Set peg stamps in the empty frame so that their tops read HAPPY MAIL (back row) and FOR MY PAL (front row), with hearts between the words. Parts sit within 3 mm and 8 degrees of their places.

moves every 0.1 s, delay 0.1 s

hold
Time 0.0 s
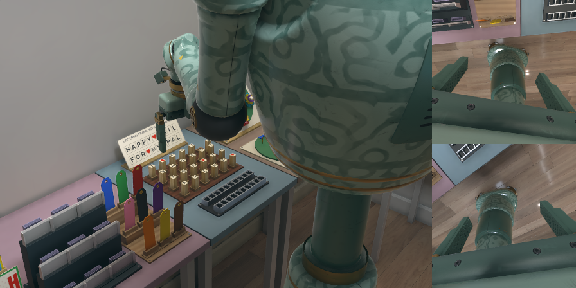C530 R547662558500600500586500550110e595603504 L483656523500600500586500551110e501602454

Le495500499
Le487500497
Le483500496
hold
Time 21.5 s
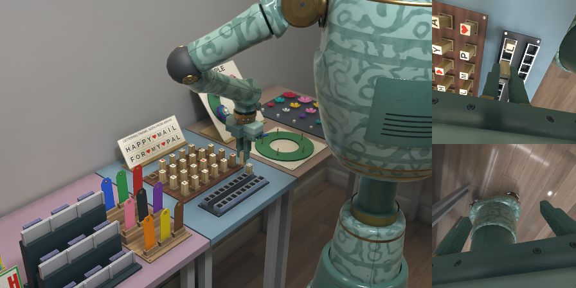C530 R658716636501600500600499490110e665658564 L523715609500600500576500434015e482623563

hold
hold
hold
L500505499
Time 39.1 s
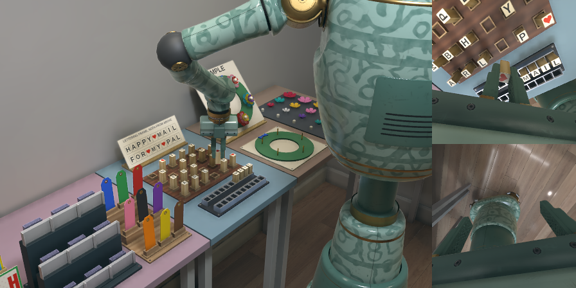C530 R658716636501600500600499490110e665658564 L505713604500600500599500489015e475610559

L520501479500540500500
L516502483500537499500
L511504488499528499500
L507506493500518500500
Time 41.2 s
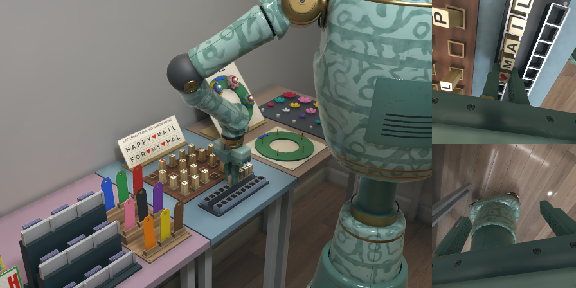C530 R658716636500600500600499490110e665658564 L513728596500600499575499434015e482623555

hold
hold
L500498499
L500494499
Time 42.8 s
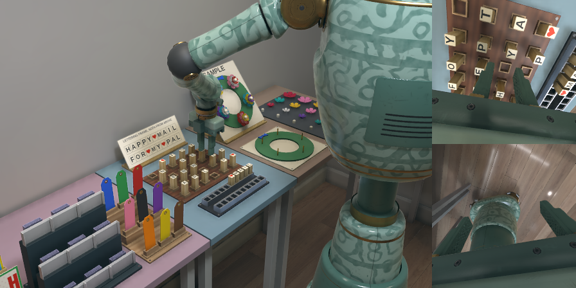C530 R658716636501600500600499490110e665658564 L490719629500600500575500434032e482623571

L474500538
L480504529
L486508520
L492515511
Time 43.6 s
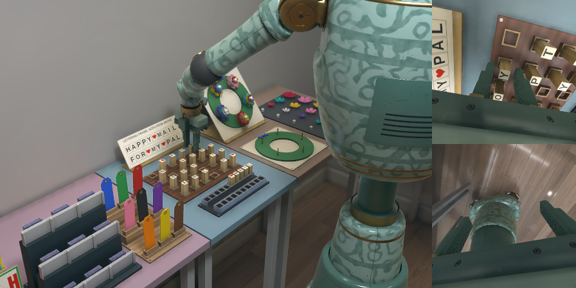C530 R658716636501600500600499490110e665658564 L480728643500600500576500434032e495633585

hold
hold
L500500500500500500468
hold
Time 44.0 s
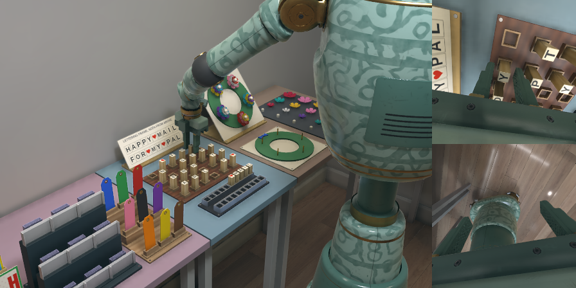C530 R658716636501600500600499490110e665658564 L480728643500600500575500434015e495633585

hold
hold
L500499500
L500494500
L499487500
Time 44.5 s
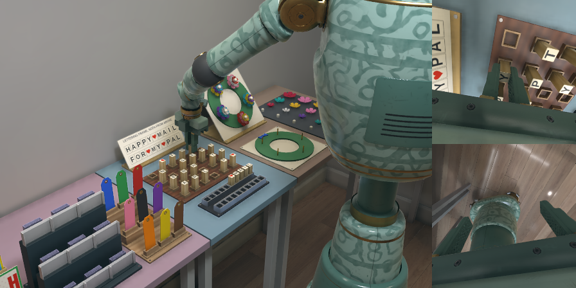C530 R658716636501600500600499490110e665658564 L480728644500600500576500434015e495633585

L500477498
L502470495
L506470489
L511476481
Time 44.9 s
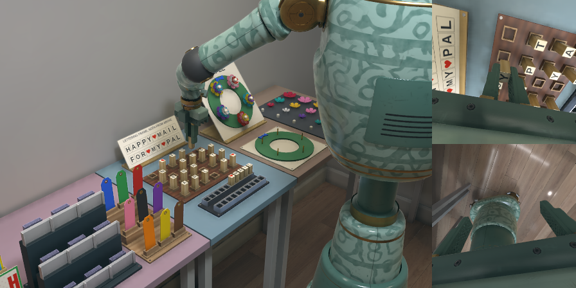C530 R658716636500600500600499490110e665658564 L481716641499600501575501434015e486626579

L517486470
L521494462
L524498457
L525500455
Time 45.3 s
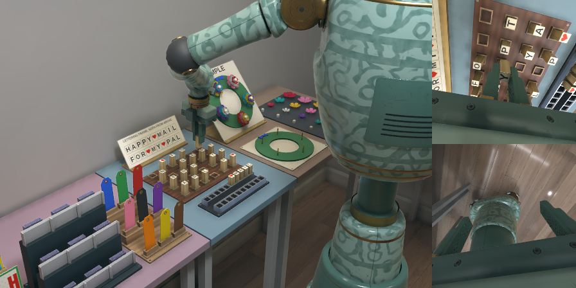C530 R658716636500600500600500490110e665658564 L489712627499600501575501434015e478616569

L526501454
L526500454
L526500455
L525500456
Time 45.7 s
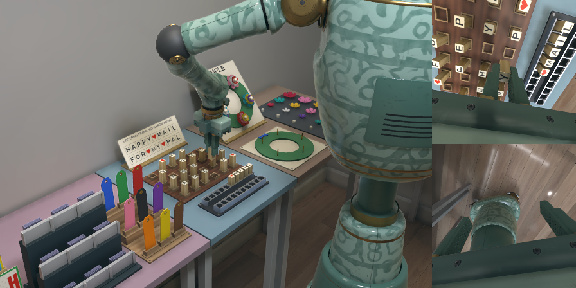C530 R658716636500600500600499490110e665658564 L500713608500600500575501434015e474607563

L522501460
L519503467e500500490
L513505477e502506489
L508506486
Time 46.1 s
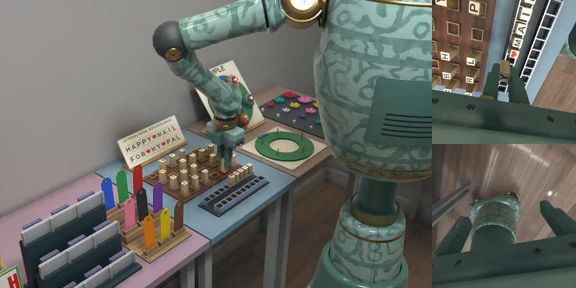C530 R658716636500600500600500490110e665658564 L508714593500600500575500434015e474606559

L503504494
L501502498
hold
hold
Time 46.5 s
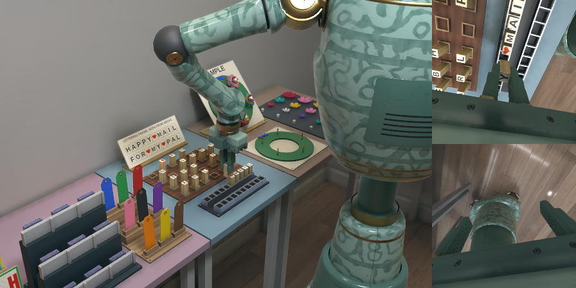C530 R658716636501600500600499490110e665658564 L509715592500600500575500434015e474607558

L500505500
L500511500
L500518500
L500522500
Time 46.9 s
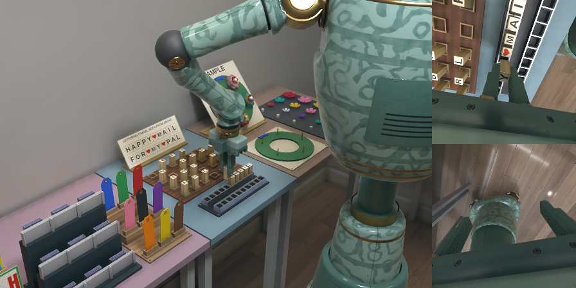C530 R658716636501600500600499490110e665658564 L509720592500600500575500434015e476612556

L500521499
L500517500
L500512500
L500507500
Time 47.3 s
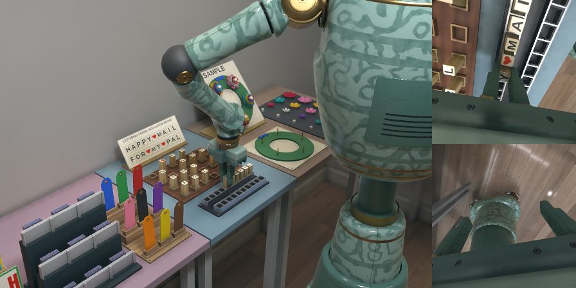C530 R658716636501600500600499490110e665658564 L509727592500600500575500434015e479619554

L500503500
hold
hold
L500499500500500500517
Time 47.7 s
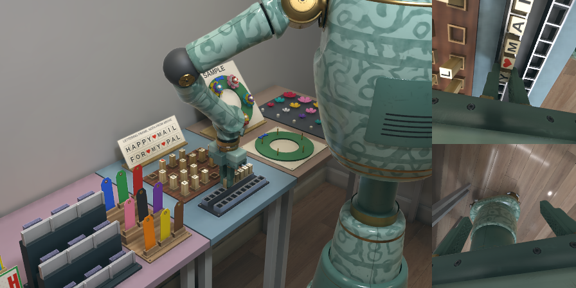C530 R658716636500600500600499490110e665658564 L509728592500600500575500434015e480619554

hold
hold
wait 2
L500494500
L500487500
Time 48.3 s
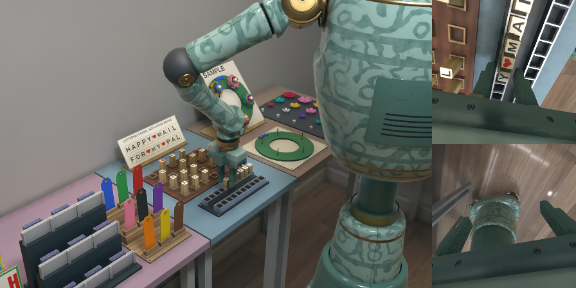C530 R658716636501600500600499490110e665658564 L509728592500600500575500434032e479618554

L499481502
L497478506
L493484517
L488493527
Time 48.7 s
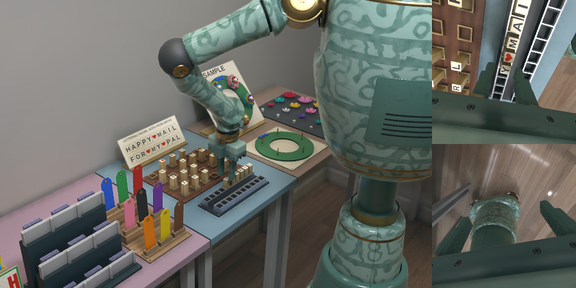C530 R658716636501600500600499490110e665658564 L508720594500600500575500434032e476612557

L483498538
L479499545
L478499549
L478499549
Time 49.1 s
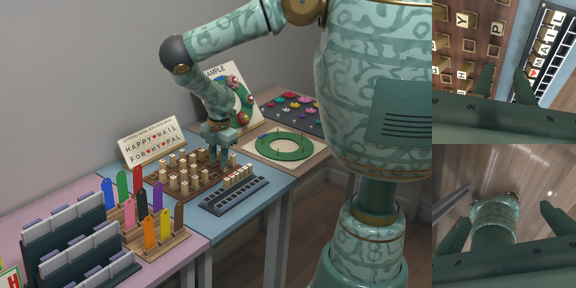C530 R658716636501600500600499490110e665658564 L500719611500600500575500434032e478616564

L479499547
L480500544
L484503535
L489508524
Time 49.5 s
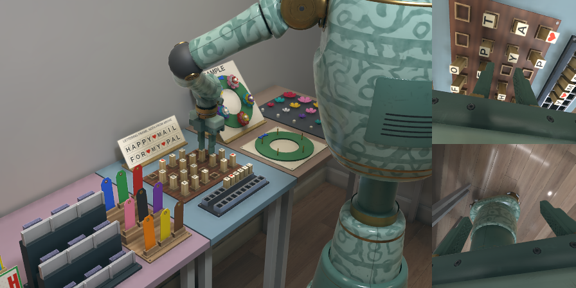C530 R658716636501600500600499490110e665658564 L491719631501600500575499434032e484624573

L494515512
L498520504
L499518501
L500512500
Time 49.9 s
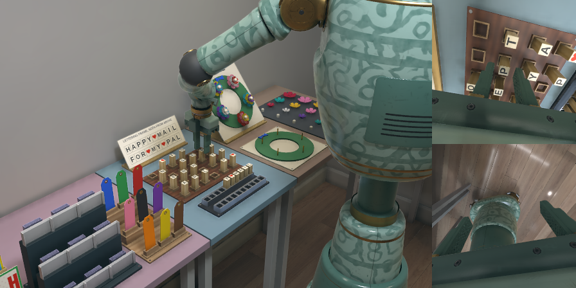C530 R658716636501600500600499490110e665658564 L489726635500600500575499434032e490630577

L500506499
L500502499
hold
hold
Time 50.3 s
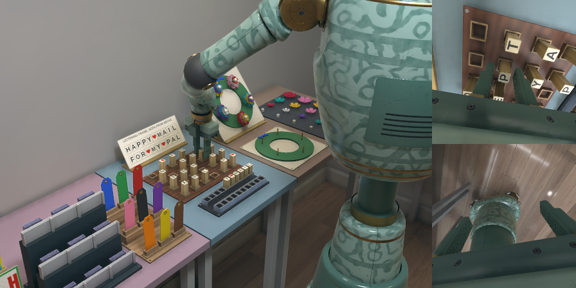C530 R658716636501600500600499490110e665658564 L489729635500600500575500434032e490631577

L500499500500500500468
hold
hold
hold
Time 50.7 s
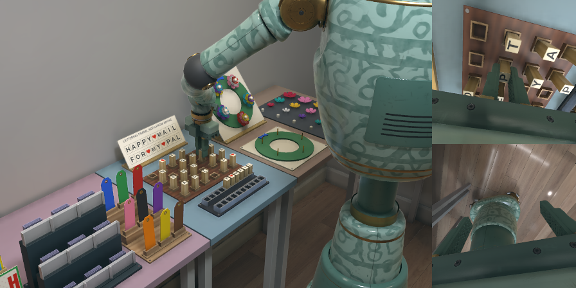C530 R658716636501600500600499490110e665658564 L489728636500600500575500434015e490631577

L500497500
L500491500
L500482499
L501471497
L503469491
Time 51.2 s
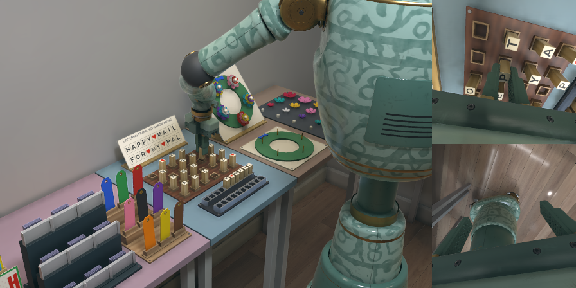C530 R658716636501600500600499490110e665658564 L489723635500600500575500434015e486626575

L506473482
L510482471
L513491461
L516498454
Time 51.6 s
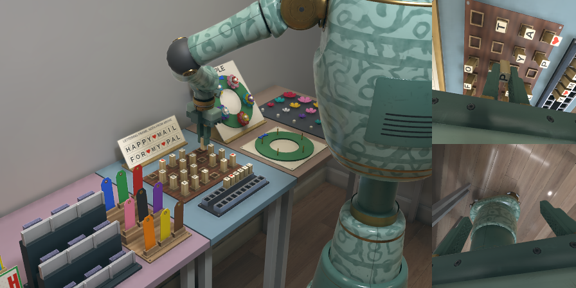C530 R658716636500600500600500490110e665658564 L492713626499600500575501434015e478614568

L517500450
L517500449
L517500450
L516501453e495485491
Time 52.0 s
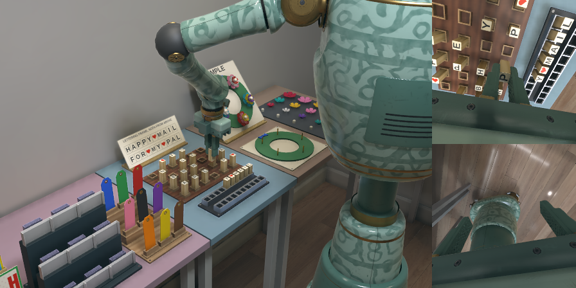C530 R658716636500600500600500490110e665658564 L499713605500600500575500434015e473604563

L514501459
L511503468
L508506479
L504506489
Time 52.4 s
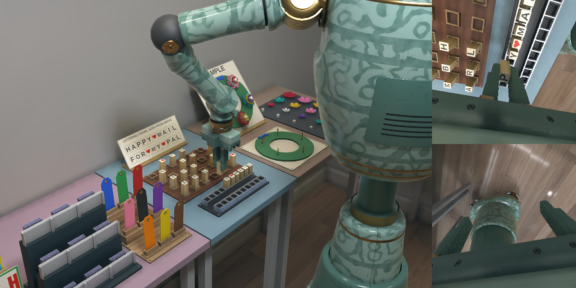C530 R658716636500600500600500490110e665658564 L505714589500600500575500434015e473602560

hold
L500500499
hold
hold
L500506500500499500500
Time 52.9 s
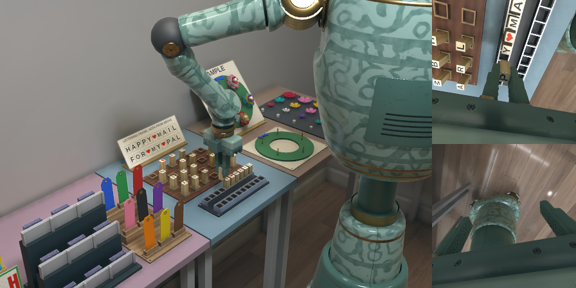C530 R658716636501600500600499490110e665658564 L506715588500600500575500434015e473602559

L500512500
L500518500
L500521500
L501521500
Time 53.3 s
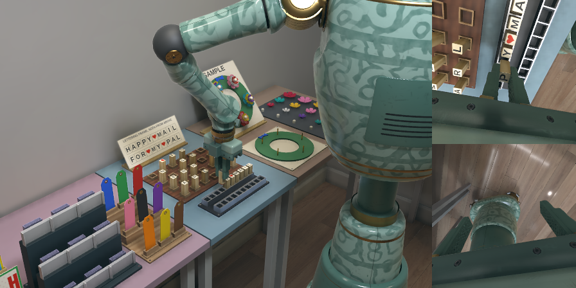C530 R658716636501600500600499490110e665658564 L506721588500600500576499435015e475610556

L501517500
L500512500
L500507500
L500503500
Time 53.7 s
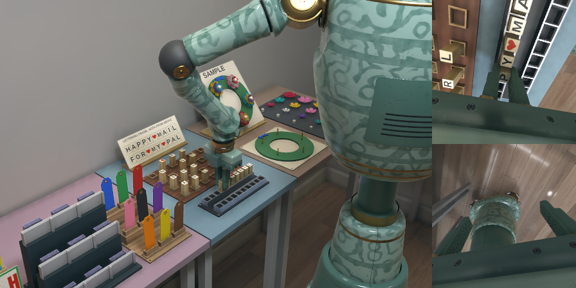C530 R658716636501600500600499490110e665658564 L506728588500600500576500435015e478616554

hold
hold
L500500500500500500517
hold
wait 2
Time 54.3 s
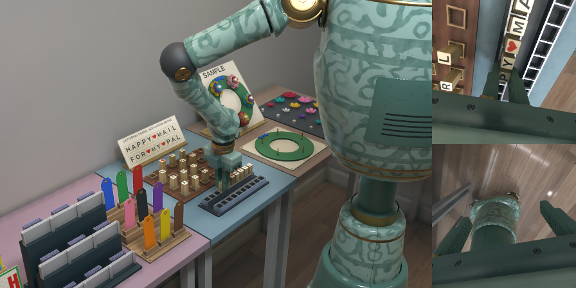C530 R658716636500600500600499490110e665658564 L506728588500600500576500435020e478616554

hold
hold
L500498500
L500493500
L500487500
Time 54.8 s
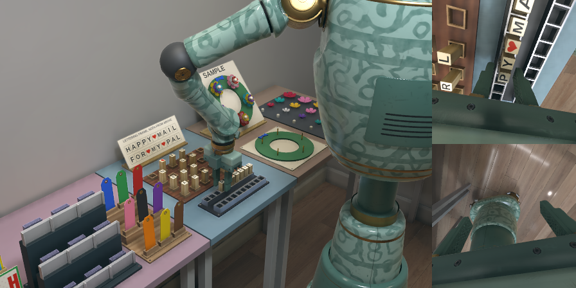C530 R658716636501600500600499490110e665658564 L506728588500600500576500435032e477615555

L498480502500496500500
L495477505500490500500
L489484511500479500500
L482493518500468499500
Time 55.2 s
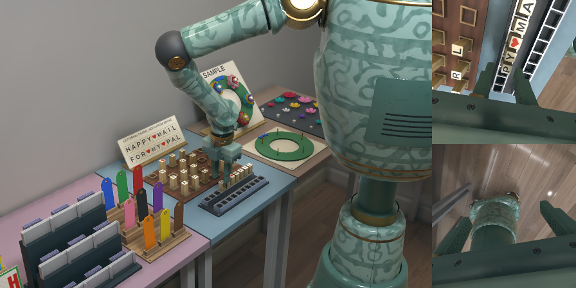C530 R658716636500600500600499490110e665658564 L504720589500600500582500443032e474607557

L473498526500460499500
L467500532500457500500
L465500535500457500500
L465499535500458500500
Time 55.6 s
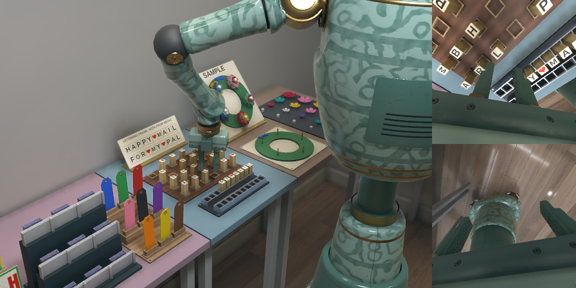C530 R658716636501600500600499490110e665658564 L492719601501600500600499499032e475608560

L467499533500457500500
L470500530500458501500
L476503524500463501500
L483507517500470501500
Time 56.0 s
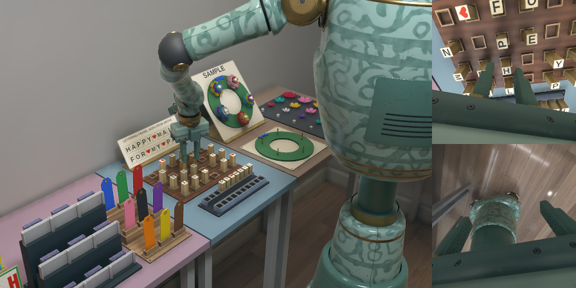C530 R658716636501600500600499490110e665658564 L478719615501600500581500558032e478615563

L490515509500482500500
L496521504501493500500
L500519501501498501500
L501512499500500501500
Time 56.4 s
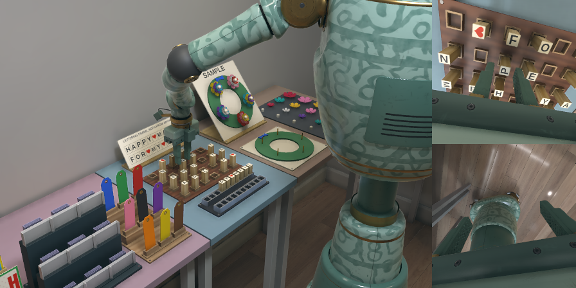C530 R658716636501600500600499490110e665658564 L474726619501600500565499576032e483624565

L500506499
hold
hold
L500499500
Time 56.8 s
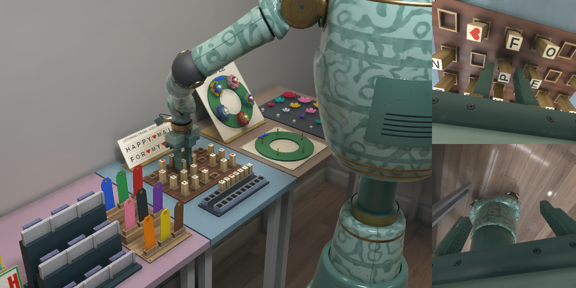C530 R658716636501600500600499490110e665658564 L474729618500600500565500576032e484625566

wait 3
L499499500
hold
L500499500
hold
hold
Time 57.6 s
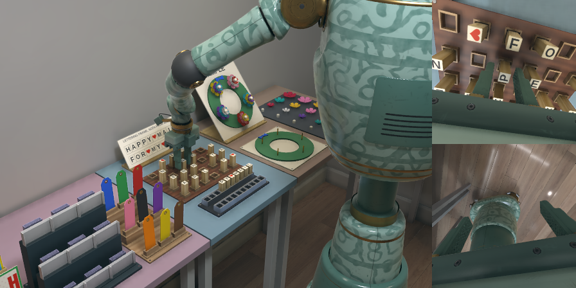C530 R658716636501600500600499490110e665658564 L474728619500600500565500576032e484625566

L500500499500500500468
hold
hold
hold
L500496500
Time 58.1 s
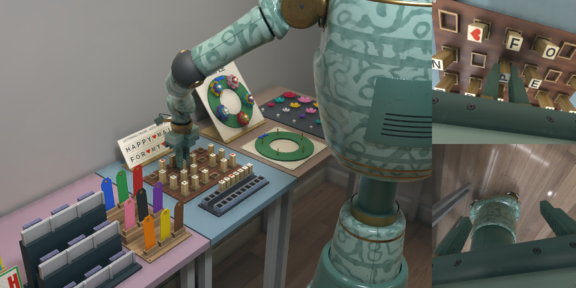C530 R658716636501600500600499490110e665658564 L474728618500600500565500576015e483625566

L500491500
L500482499500501500500
L501471498500503500500e485476493
L505468494500510500500
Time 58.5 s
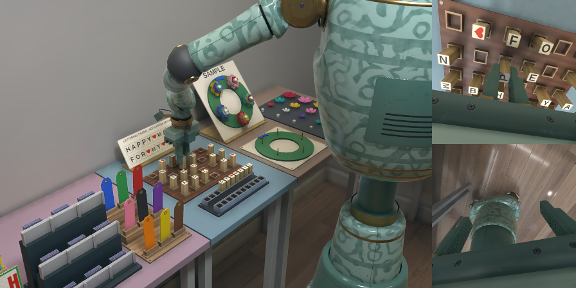C530 R658716636501600500600499490110e665658564 L474721618500600500567500574015e479618564

L510473488500521499500
L516482480500530499500
L522491472500537500500
L527498466500540500500
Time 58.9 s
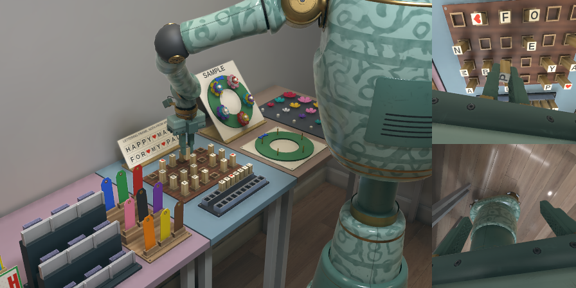C530 R658716636501600500600499490110e665658564 L481713610500600500591500541015e473604562

L529500464499540499500
L530500463499540499500
L530499462500541500500
L528500465500540500500
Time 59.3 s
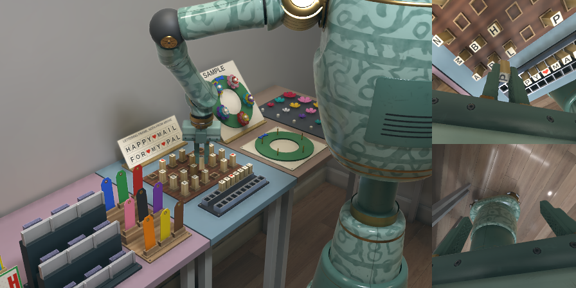C530 R658716636501600500600499490110e665658564 L494713594500600500598500481015e471597562

L524501470500539500500
L517503478500533500500
L511506486500523500500
L506506492499513500500
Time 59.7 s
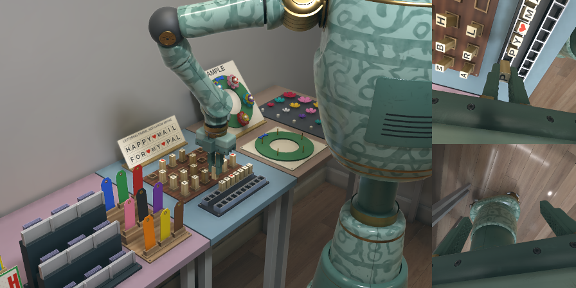C530 R658716636500600500600499490110e665658564 L501714584500600500578500438015e472598560

hold
hold
hold
L500505500
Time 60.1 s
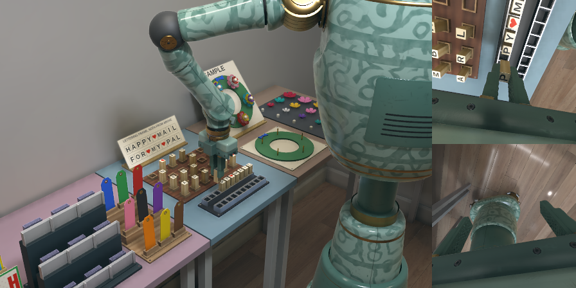C530 R658716636500600500600499490110e665658564 L502715584500600499576499434015e472599560

L500512499
L500518499
L500521500
L500521500501500500500
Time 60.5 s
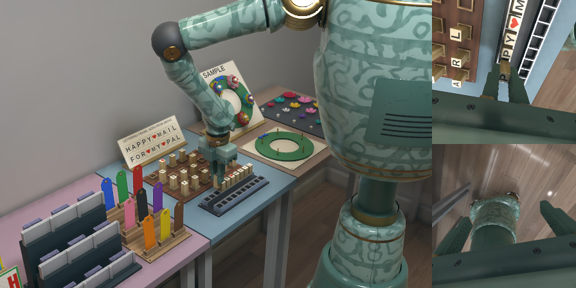C530 R658716636500600500600499490110e665658564 L502722584500600499576499435015e474607555

L501518500
L500512500
L500507500
hold
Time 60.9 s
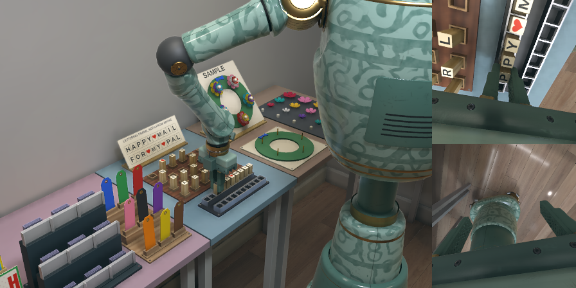C530 R658716636501600500600499490110e665658564 L502728584500600500576500435015e476613553

L500501500
hold
hold
L500499500500500500517
hold
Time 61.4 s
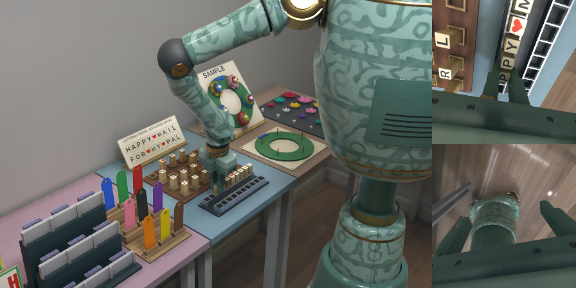C530 R658716636501600500600499490110e665658564 L502728584500600500576500435015e477613553

hold
hold
L500499500
L500494500
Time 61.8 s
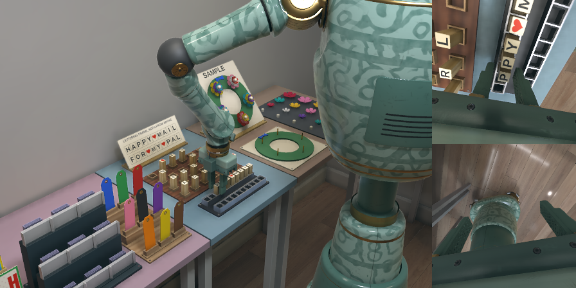C530 R658716636501600500600499490110e665658564 L502728584500600500576500435032e476613553

L499487500
L497480500
L492478500
L482484502
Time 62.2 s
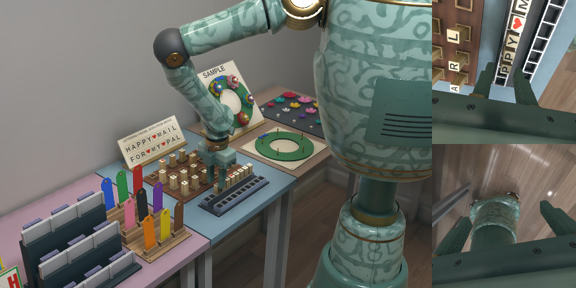C530 R658716636501600500600499490110e665658564 L500721584500600500576500435032e473604556

L471493503
L461498503
L457500503
L463503504
